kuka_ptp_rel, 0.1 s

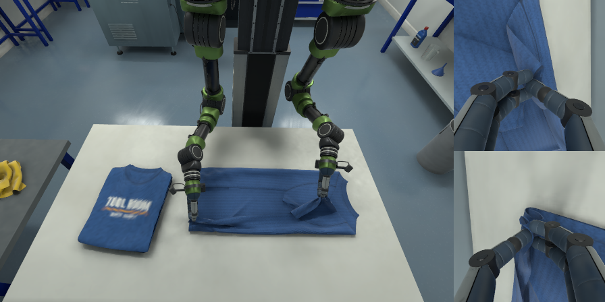R joints 11 -12 115 41 -33 130, 569 -260 855, 62 0 -78, -76 -26 -60, 0, tips 0 -5 146, 12 9 147, -12 9 147. L joints 11 -26 133 39 -38 129, 477 235 897, 62 0 -79, 74 -34 58, 0, tips 0 4 144, 12 -5 147, -12 -1 146. Torso joints 581. Base. Camera 844 -125 1677, -58 -2 -81, -3 100 0

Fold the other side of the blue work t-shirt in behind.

R: PTP_REL {A1 -0.02, A2 -0.11, A3 -0.25, A4 0.40, A5 0.27, A6 -0.47}
L: PTP_REL {A1 0.02, A2 -0.39, A3 -0.32, A4 0.76, A5 0.49, A6 -0.91}
L: GRIP(0.4)
